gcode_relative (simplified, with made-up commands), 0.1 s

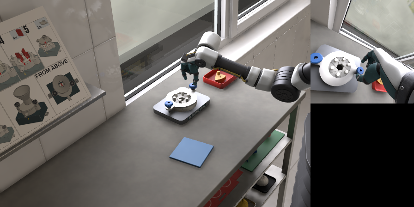R 566 -462 104, -1 0 -100, 77 -64 -1, 27, tips 14 18 124, 15 76 125, 6 44 74, -10 40 66, -22 39 60. Base. Camera 272 897 972, 26 -78 -57, -96 -26 -8

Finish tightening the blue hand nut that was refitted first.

G91 G1 X-2.2 Y-3.0 Z-3.8 A-0.1 B0.1 C2.0 S27.5
